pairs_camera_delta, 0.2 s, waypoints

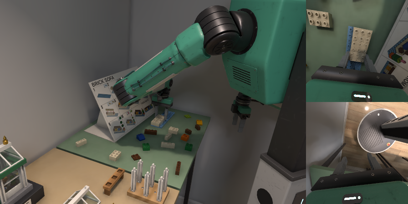R 422 121 1167, -6 92 38, 4 38 -92, 66. L 45 82 1326, -7 92 39, -91 -22 35, 47. Base. Camera 608, 7 -92 -38

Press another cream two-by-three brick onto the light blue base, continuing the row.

R: position x=+0 y=+0 z=+0 rotation rx=+0.0 ry=-0.1 rz=-0.2 | L: position x=+2 y=+2 z=+0 rotation rx=-0.3 ry=-0.8 rz=-0.4 grip=-10 | base forward=+0 left=+0 turn_left=+0.0
